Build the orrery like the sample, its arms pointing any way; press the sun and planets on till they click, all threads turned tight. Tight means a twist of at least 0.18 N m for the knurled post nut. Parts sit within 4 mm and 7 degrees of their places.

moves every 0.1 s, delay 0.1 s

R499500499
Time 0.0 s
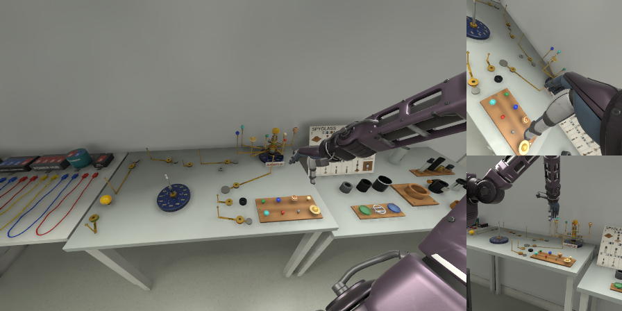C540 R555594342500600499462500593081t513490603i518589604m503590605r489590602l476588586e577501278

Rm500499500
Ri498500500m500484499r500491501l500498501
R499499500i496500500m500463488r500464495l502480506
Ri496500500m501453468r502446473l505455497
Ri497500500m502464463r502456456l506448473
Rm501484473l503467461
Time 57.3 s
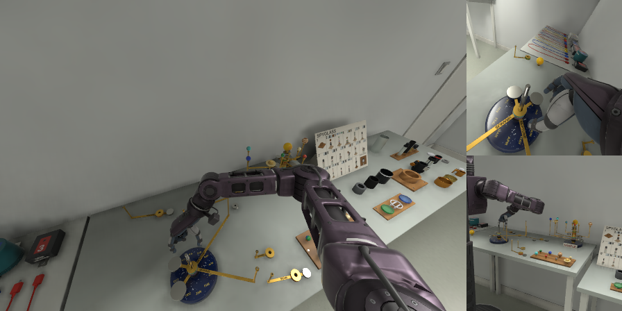C540 R464627301506595468402500482040t513503604i513575605m505537562r492534556l482533550e550582319

R492500533500519500500
R492502536500520500500
R492504537500520500500
R492505540500520500500
R491505539500520500500
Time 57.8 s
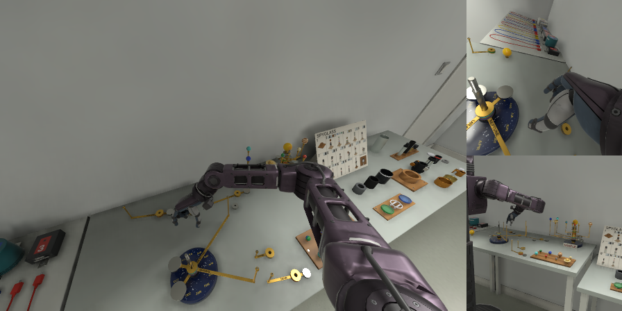C540 R460628319495594467401500515040t513503604i513575605m505537562r492534556l482533550e550581319

R492505539500520500500
R495505538500520501500
R499506536500520501500e498499501
R504505533500519500500
R509505531500519500500
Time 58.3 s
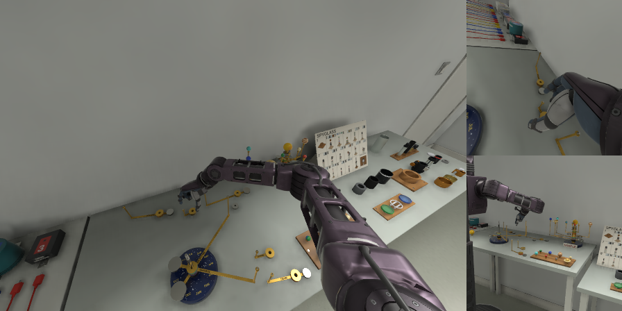C540 R458631338484594469412500547040t513503604i513575605m505537562r492534556l482533550e549581319

R515505529500520500500
R520506526500520500500
R524505523500520500500
R528505521500520501500
R533505519500520501500
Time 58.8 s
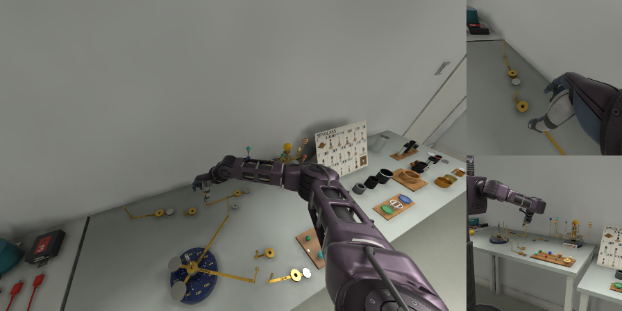C540 R468634351474593476432500574040t513503604i513575605m505537562r492534556l482533550e556582317

R536506517500519500500
R538506516500520500500
R537506516500520500500
R536506516500520500500
R535506516500519500500e518499491
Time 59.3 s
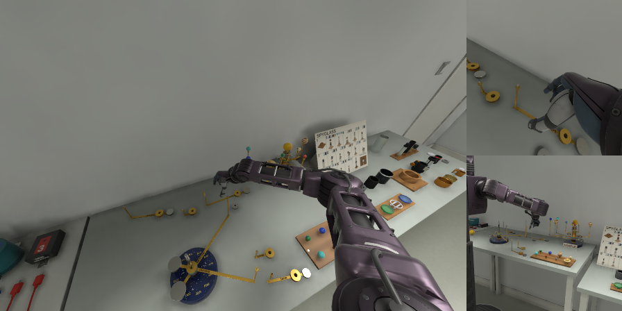C540 R486637361467593485461500592040t513503604i513575605m505537562r492534556l482533550e567583312

R535507516500519500500
R534508515500519501500
R533509514500520501500
R526513511501519500500
R517518507501518500500
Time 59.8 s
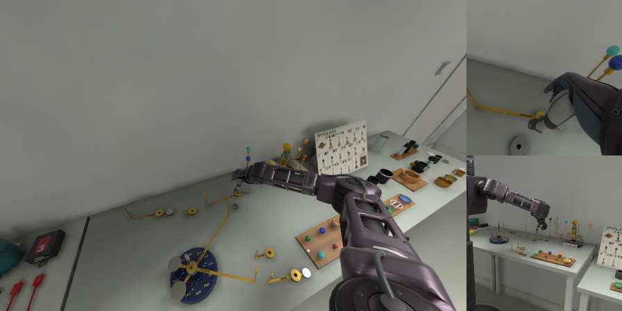C540 R502641369463593497492500600040t513503604i513575605m505537562r492534556l482533550e574585308

R508522503500514500500
R502521501500508500500
R500516500
hold
hold
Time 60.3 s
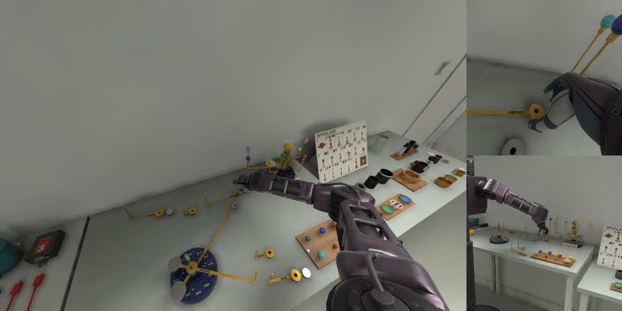C540 R505650370462593502506500600040t513503604i513575605m505537562r492534556l482533550e572590306

hold
R499506499t500505500i500495500
R498512499
R498516499t500505500i500495500
R499515499t500504500i500495500
R500511499t500504500i500495500
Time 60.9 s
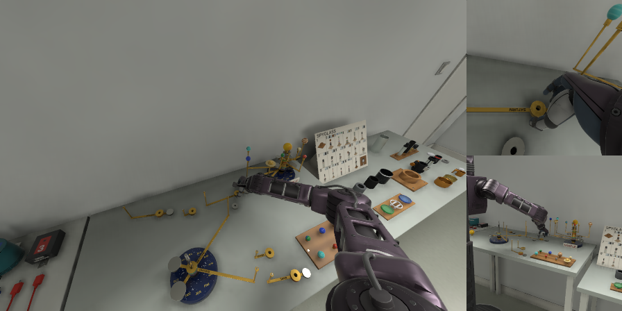C540 R504655370462593502505500600033t513508604i513570605m505537562r492534556l482533550e570593306

R500507499t500504500i500495500
Rt500504500i500495500
Rt500504500i500495500
Rt500504500i500495500
Rt500504500i500495500
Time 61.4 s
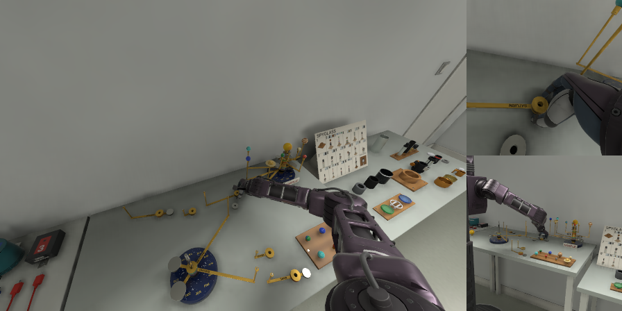C540 R504657370463593502505500600023t513514604i513563605m505537562r492534556l482533550e570594306

Rt500504500i500495500
Rt500504500i500495500
Rt500504500i500497500
Rt500505499i500494498r500500499l500500499
R499500499t501511498i501488497m500500497r500500497l500500498
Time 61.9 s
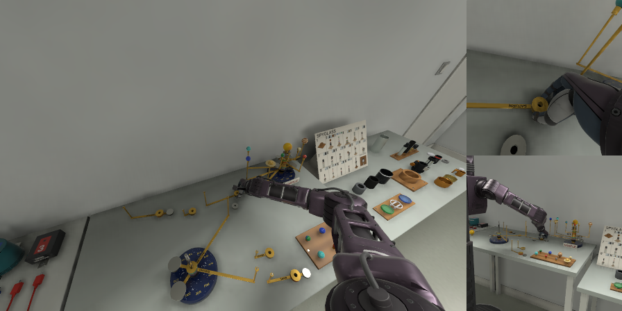C540 R504657370463593502505500600018t513518605i513559606m505537562r492534556l482533550e570594306

R499495499t501516496i502483495
R499487499l501500498e504491503
R498476498500496500500t501517496m500500497r500500498l501500498
R496465496500490500500r500500498
R491459491500485500500m500500497r500500498l500500498
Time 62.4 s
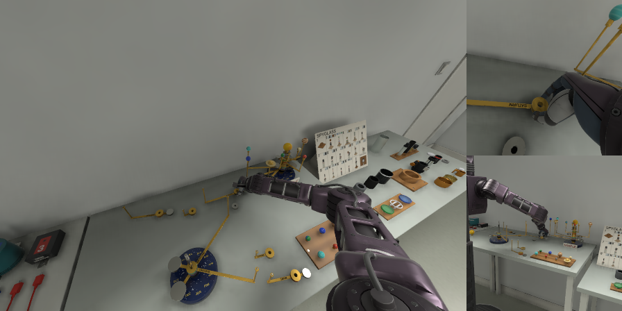C540 R503649369462593500500500600016t512518604i513557605m505537558r492534552l483533547e572589307

R484458485500482500500
R477462478500480500500m500500498r500500498l500500498
R471465474500480500500
R468469470500480500500m500500498r500500498l500500498
R464472466500480500500e493487509
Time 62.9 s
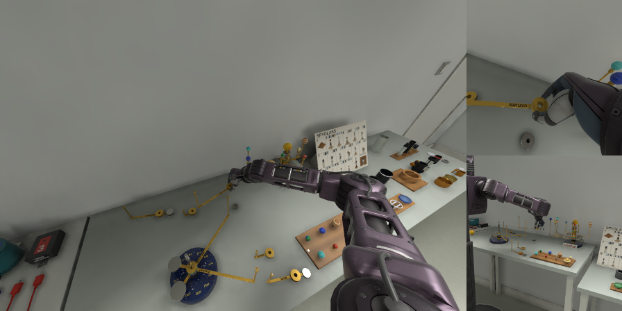C540 R492631359465593488468500595016t512518604i513557605m505537555r492534549l482533545e574580309

R463474464500480500500
R464474462500480500500m500501498r499501499l500501499
R466474460499480500500
R470474458499481500500
R475474456500481500500
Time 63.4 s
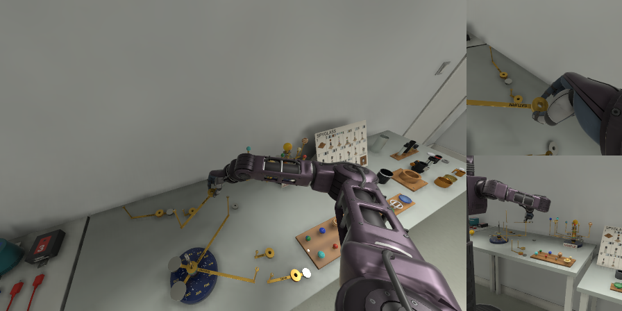C540 R476619340471593477439500579016t512518604i512557605m505538552r491534548l482534543e569576314

R479474454500480500500r500501499l500501500
R483475452500480500500
R486474449499480500500
R491475449499481500500
R494476448499480500500e493488505
